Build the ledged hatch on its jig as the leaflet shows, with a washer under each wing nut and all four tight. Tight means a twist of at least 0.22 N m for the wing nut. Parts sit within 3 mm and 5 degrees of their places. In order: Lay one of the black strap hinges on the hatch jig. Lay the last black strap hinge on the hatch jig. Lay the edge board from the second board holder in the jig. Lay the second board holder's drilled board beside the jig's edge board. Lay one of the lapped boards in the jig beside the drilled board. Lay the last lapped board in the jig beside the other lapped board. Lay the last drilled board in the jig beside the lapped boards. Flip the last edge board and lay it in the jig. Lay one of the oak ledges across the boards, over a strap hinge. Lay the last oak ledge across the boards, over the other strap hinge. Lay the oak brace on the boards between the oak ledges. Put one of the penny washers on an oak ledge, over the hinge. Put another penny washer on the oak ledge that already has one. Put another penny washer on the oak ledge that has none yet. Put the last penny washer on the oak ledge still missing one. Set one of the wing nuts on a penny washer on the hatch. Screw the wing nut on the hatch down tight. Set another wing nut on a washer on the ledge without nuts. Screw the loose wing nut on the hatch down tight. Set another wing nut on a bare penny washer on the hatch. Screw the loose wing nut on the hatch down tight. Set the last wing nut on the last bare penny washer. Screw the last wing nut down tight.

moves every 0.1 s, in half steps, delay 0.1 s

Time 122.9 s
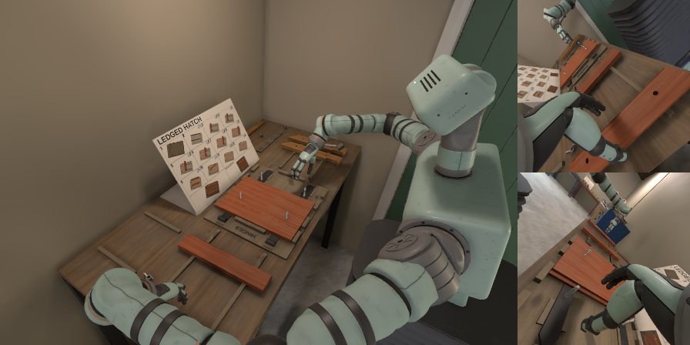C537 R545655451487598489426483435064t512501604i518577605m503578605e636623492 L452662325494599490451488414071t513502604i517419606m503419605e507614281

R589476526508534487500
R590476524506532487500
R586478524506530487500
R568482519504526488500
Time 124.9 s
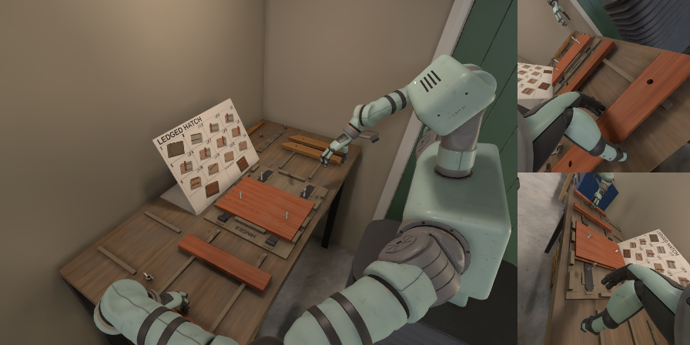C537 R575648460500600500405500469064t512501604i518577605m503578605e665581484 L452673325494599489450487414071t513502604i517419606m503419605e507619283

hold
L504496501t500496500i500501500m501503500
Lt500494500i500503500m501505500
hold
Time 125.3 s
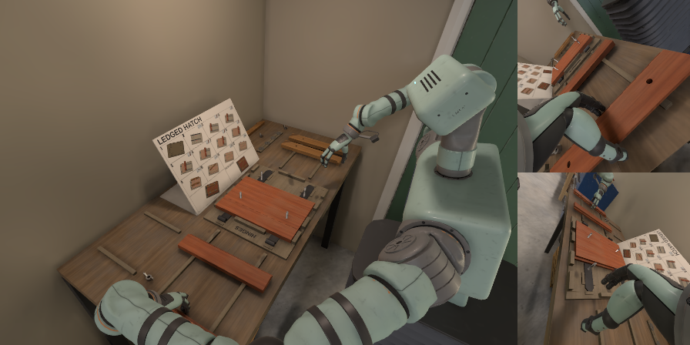C537 R575648460500600500405500469064t512501604i518577605m503578605e665581484 L452673325494599489450488414068t513500604i517420606m503421605e507619283

Lt500495500i500503500m500505500
Lt500495500i500503500m500505500
Lt500494500m500505500
Lt500499500i500503500m499500500
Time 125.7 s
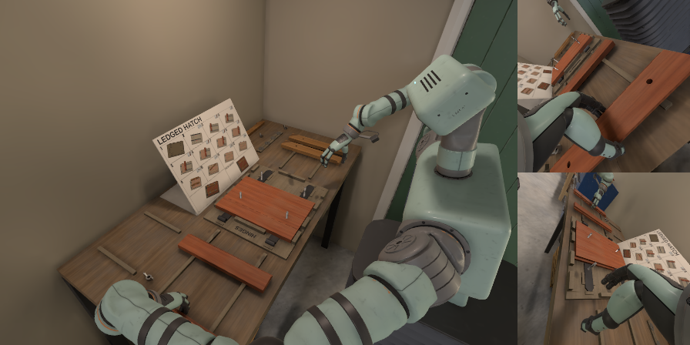C537 R575648460500600500405500469064t512501604i518577605m503578605e665581484 L452673325494599489450488414057t513495604i517424606m504426605e507619283

Li500503500
hold
Li500503500
Lt500492500m501503500
Lt500484499i500507500m501505499
Lt501477498i500512500m501507499
Lm500507499
Lt501479497i500514499m500509499
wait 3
L504470503
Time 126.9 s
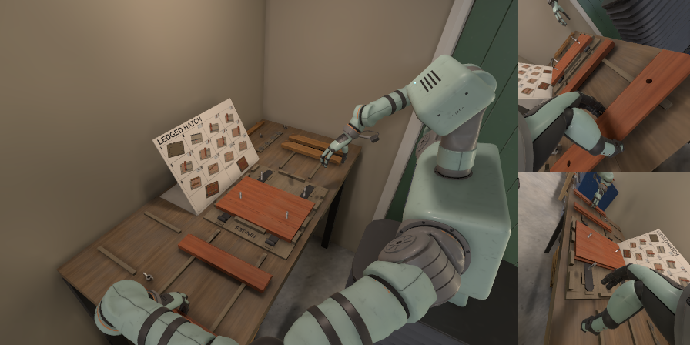C537 R575648460500600500405500469064t512501604i518577605m503578605e665581484 L452673325494599489450488414053t513492605i518427606m504426605e507619283

L507444509
L520434531
L535436555
L547458573
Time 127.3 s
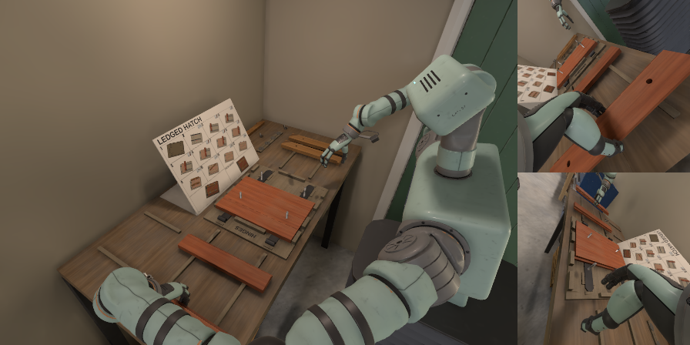C537 R575648460500600500405500469064t512501604i518577605m503578605e665581484 L454664329494599489450487414053t513492605i518427606m504427605e507615282

L551480584
L553492588
L554494590
L554492590
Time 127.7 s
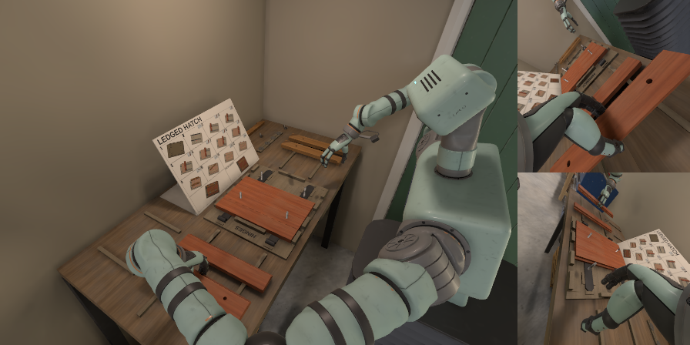C537 R575648460500600500405500469064t512501604i518577605m503578605e665581484 L464658346493599488451487414053t513492605i518427606m504427605e506614283

L554492590
L554492590
L555494588
L555494588
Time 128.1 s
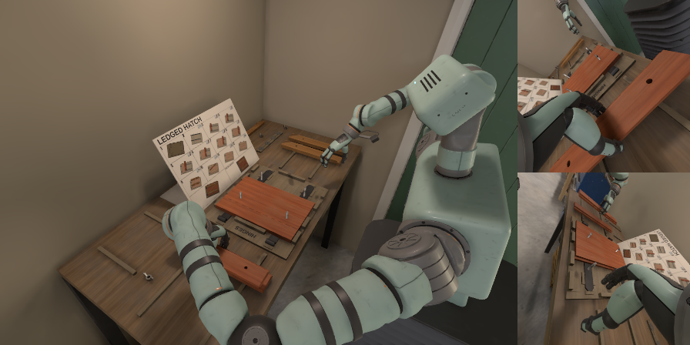C537 R575648460500600500405500469064t512501604i518577605m503578605e665581484 L476658366494599488450487414053t513492605i518427606m504427605e503616291

L555494588
L553492588
L553492588
L555494588t502479497
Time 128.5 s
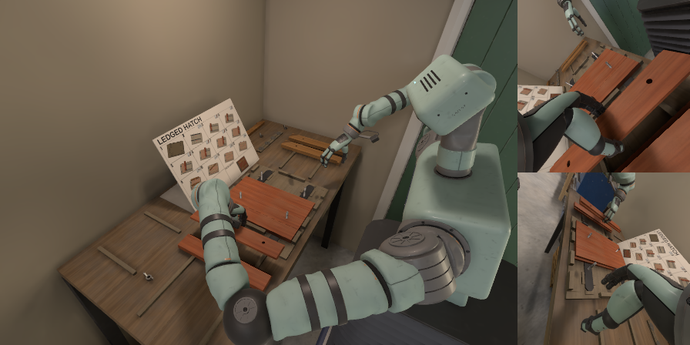C537 R575648461500600500405500469064t512501604i518577605m503578605e665581484 L486657384494599488450487414053t513492605i518427606m504427605e500619304

L555494586
L553492586
L553492588
L553494588
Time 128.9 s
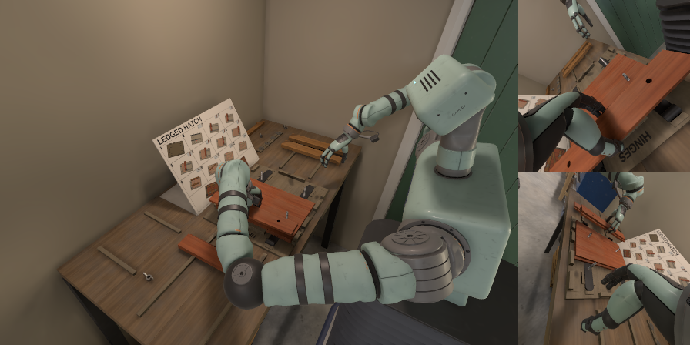C537 R575648461500600500405500469064t512501604i518577605m503578605e665581484 L499656406494599488450487414053t514492605i518427606m504427605e498620321

L553494586
L553494586
L553494586
L551492586
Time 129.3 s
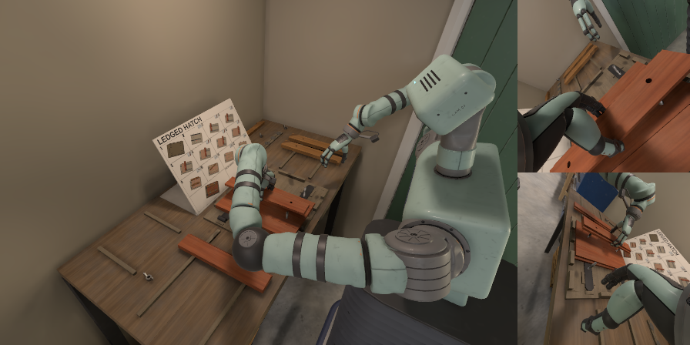C537 R575648461500600500405500469064t512501604i518577605m503578605e665581484 L511656426494599488450487414053t514492605i518427606m504427605e502619341

L553492586
L553494586
L548496579
L533508555
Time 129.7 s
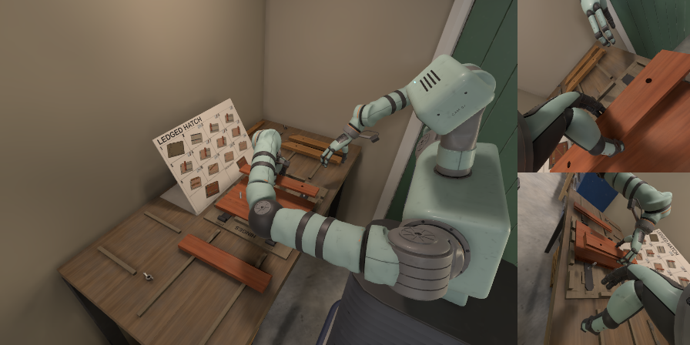C537 R575648461500600500405500469064t512501604i518577605m503578605e665581484 L521655444494599488450487414053t514492605i518427606m504427605e510617360

L518520529
L507514509
hold
L500498498
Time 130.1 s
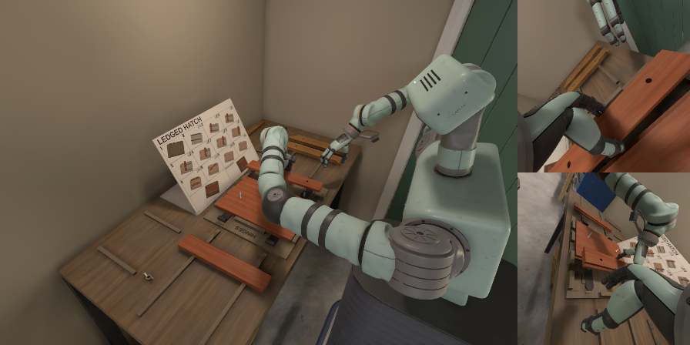C537 R576648461500600500405500469064t512501604i518577605m503578605e665581484 L528658455494599488450487414053t514492605i518427606m504427605e517617368

hold
hold
L501498496502506500500
L499502496502510498500
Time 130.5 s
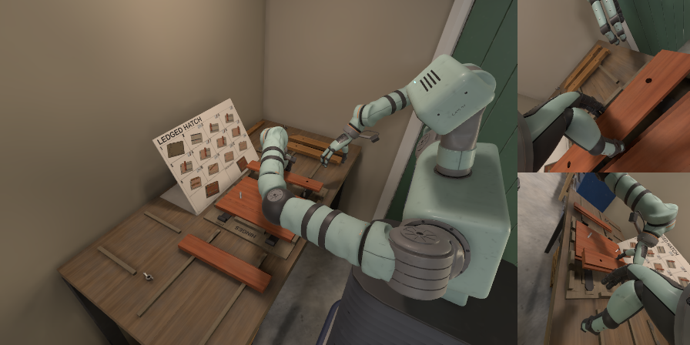C537 R575648461500600500405500469064t512501604i518577605m503578605e665581484 L528659455494599489450487414053t514492605i518427606m504427605e517618368

L499504496502506498500
L501506496
L502506498
L502504500
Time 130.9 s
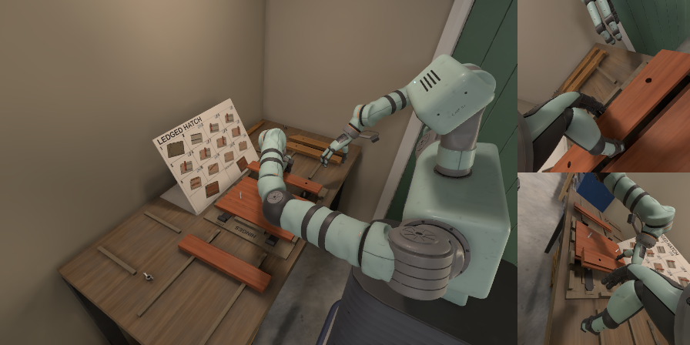C537 R575648461500600500405500469064t512501604i518577605m503578605e665581484 L527660455494599491446489416053t514492605i518427606m504427605e517619368

L500502498
L497502496
L497500494
L501498492
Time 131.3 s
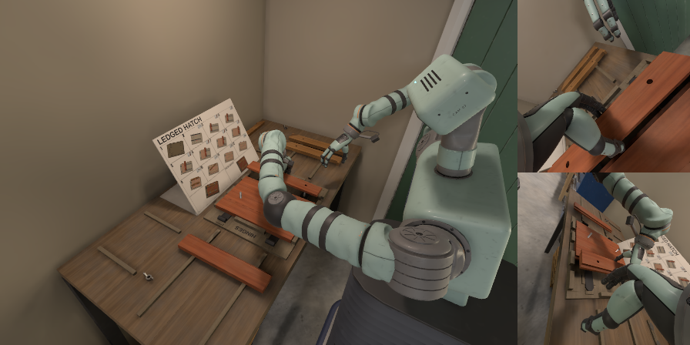C537 R576648461499600500405500469064t512501604i518577605m503578605e665581484 L527662455494599491446489416053t514492605i518427606m504427605e517620368

L505498495
L506498497
L504500499
L500506498
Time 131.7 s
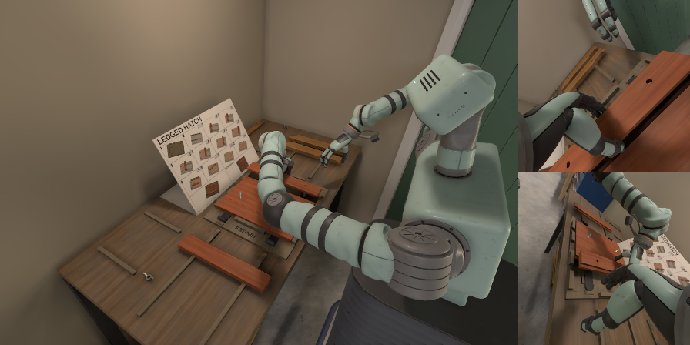C537 R575648461500600500405500469064t512501604i518577605m503578605e665581484 L527662455494599491447489416053t513492605i518427606m503427605e517620368

L500514498
L500520498
L502522498
L502520500t500484498i500510499m500506499
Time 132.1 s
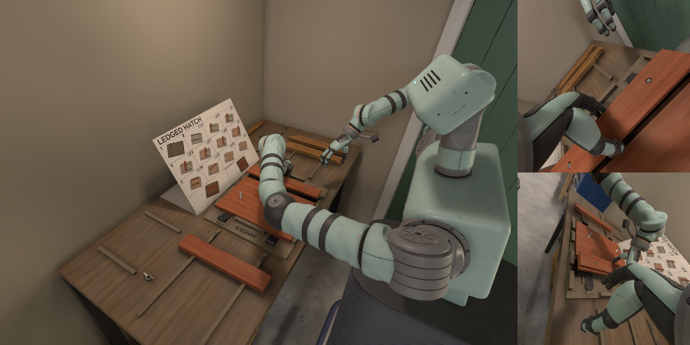C537 R575648461500600500405500469064t512501604i518577605m503578605e665581484 L527666455494599491447489416053t514492605i518427606m503427605e518622368

L502512500t500494500i500503500m500502500
Lt500500501i500499500m500499500
Lt500501500i500498500m500498500
Li500497500m500497500
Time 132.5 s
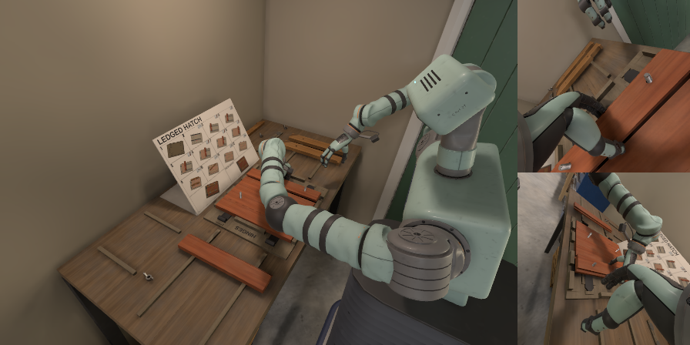C537 R575648461499600500405500469064t512501604i518577605m503578605e665581484 L527669455494599490447489416055t514495605i518427605m503427605e519624369

Lt500501500i500496500m500497500
Lt500501500m500497500
Lt500501500i500499500
L501498496500500500500i500501500m500499500
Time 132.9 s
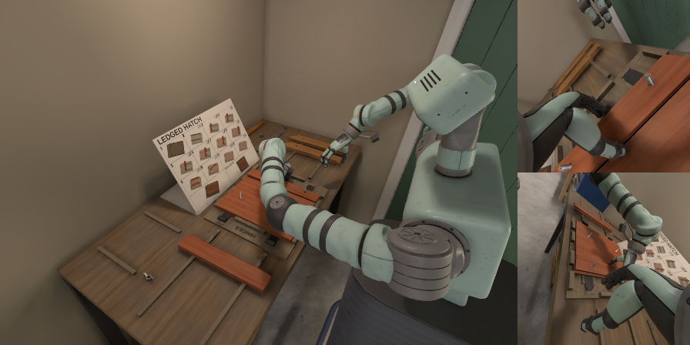C537 R575648461500600500405500469064t512501604i518577605m503578605e665581484 L528669455494599490447489416061t514497605i518423605m503424605e519624369

L501498496493500505500
L502498498487500508500t501501500
L502498498487500508500
L501498496491500507500t500502500
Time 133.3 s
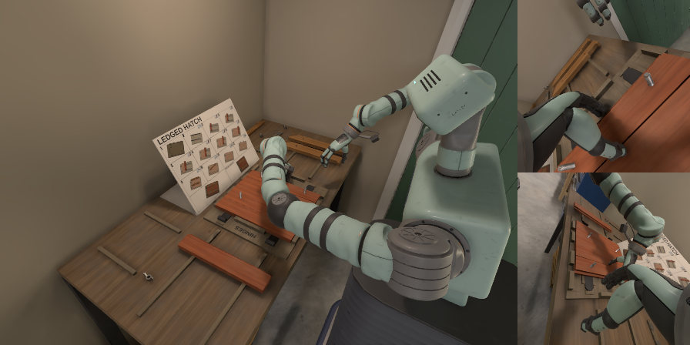C537 R575648461500600500405500469064t512501604i518577605m503578605e665581484 L527670455491598485447482417061t514497604i518424605m503423605e521622371

L497496492496500503500t499501500i500499500
L497496490
L501496494
L504498501
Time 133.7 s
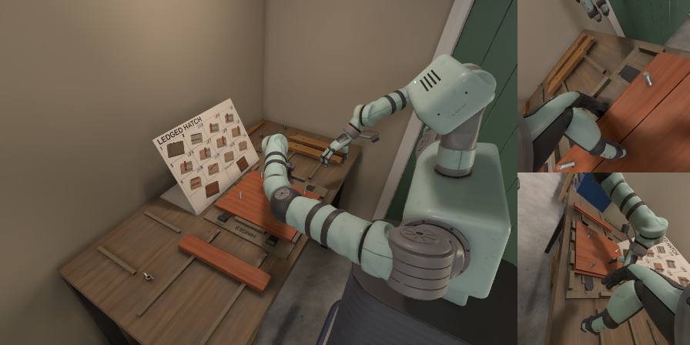C537 R576648461500600500405500469064t512501604i518577605m503578605e665581484 L527670454488597480447477418063t514498605i518423605m503423605e521621372

Li500501500m500501500
L502496498
hold
hold
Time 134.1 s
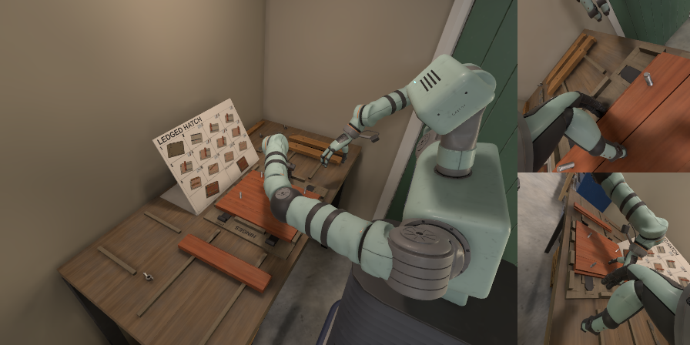C537 R576648461499600500405500469064t512501604i518577605m503578605e665581484 L527670455488597480448477418063t513498604i518423605m503423605e522621373

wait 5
L499468492t499504500i500496500m500496500
L496440485
L481434459e458470466
L469444429502498498500e438478437
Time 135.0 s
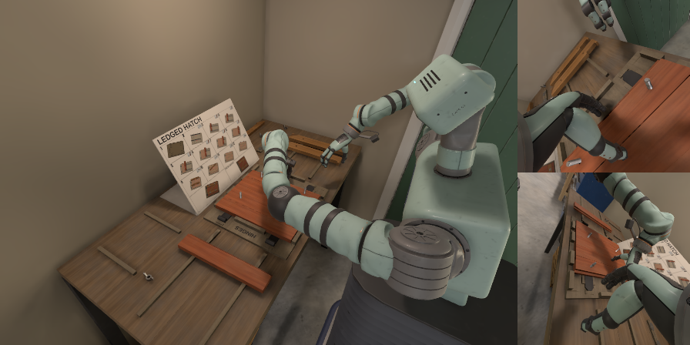C537 R575648461499600500405500469064t512501604i518577605m503578605e665581484 L527663454488597481448477418068t513501605i518421605m503421605e520618371

L457466412
L453488403502498498500
L451500399
L451502399501500496500
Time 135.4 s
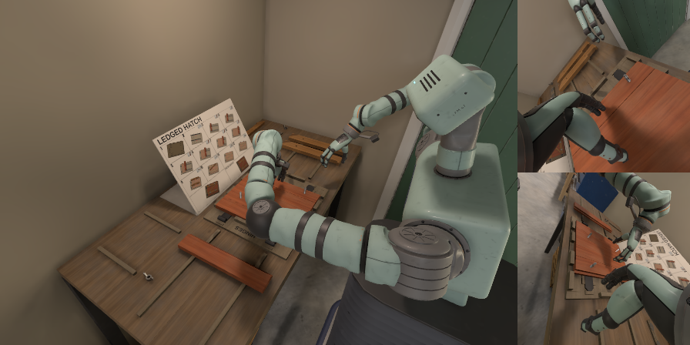C537 R575648461499600500405499469064t512501604i518577605m503578605e665581484 L520656439488598483448479417070t512502604i518420605m503420605e506616353

L451500401501498496500
L451500399501498496500
L451500399503498496500
L451502399
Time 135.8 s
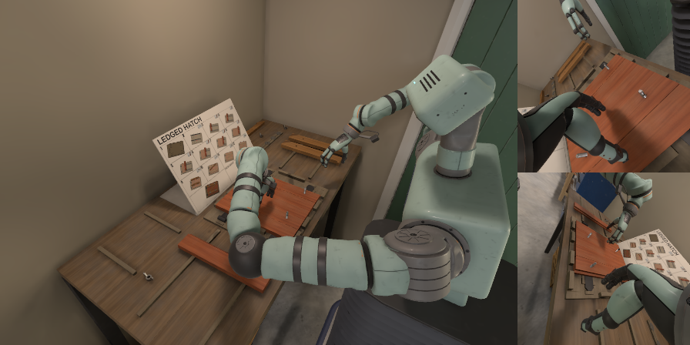C537 R575648461499600500405499469064t512501604i518577605m503578605e665581484 L507657415490598485449482416070t512502604i518420605m503420605e499618331

L449502398500500498500
L449500398500498498500
L451500399502498498500
L451502401502498498500
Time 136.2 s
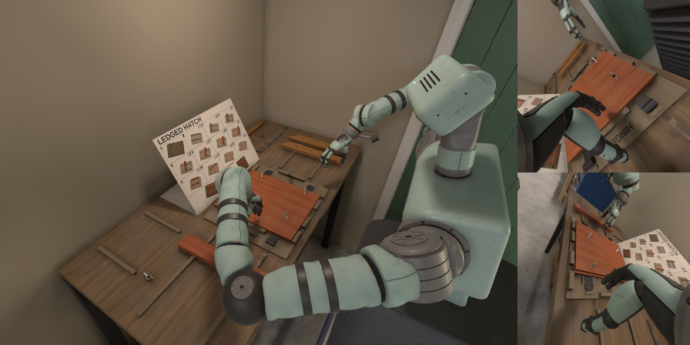C537 R575648461499600500405499469064t512501604i518577605m503578605e665581484 L496657393491599487450484415070t512502604i518420605m503420605e499618309

L451502401501498496500
L454504405
L467514431500500498500
L481524459
